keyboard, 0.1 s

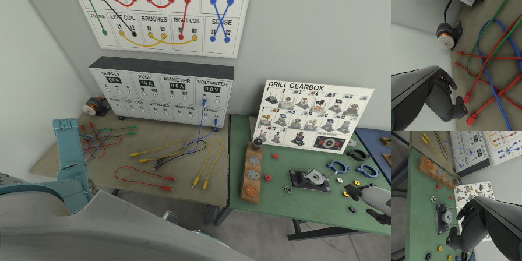R 468 455 104, 35 92 19, -47 0 88, 11, tips 18 28 106, 17 66 108, 6 43 74. L -601 584 412, -49 85 -22, 41 0 -91, 12, tips 18 -28 106, 17 -66 107, 6 -44 74. Base. Head 21 51. Camera 618, 0 77 64, 100 0 0

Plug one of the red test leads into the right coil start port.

L> a2 f7 s1 e1
